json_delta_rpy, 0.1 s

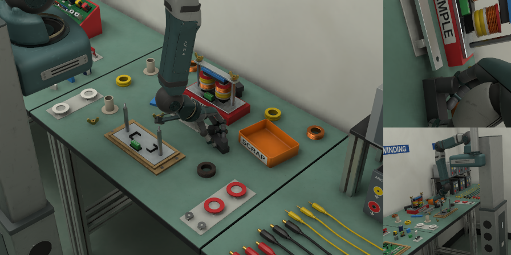R 498 -117 20, 17 -46 -87, 94 34 1, 27, tips 16 26 124, 24 69 125, 6 67 125. Base. Camera -419 -1095 1136, 50 60 -62, 76 -65 -1

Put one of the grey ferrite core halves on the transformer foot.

{"arm": {"position": {"x": -0.1, "y": 0.5, "z": 0.9}, "rotation": {"roll": 1.9, "pitch": 0.7, "yaw": -1.6}, "grip": 0.10, "middle": {"middle_x": 0.0, "middle_y": -1.0, "middle_z": 0.1}}}
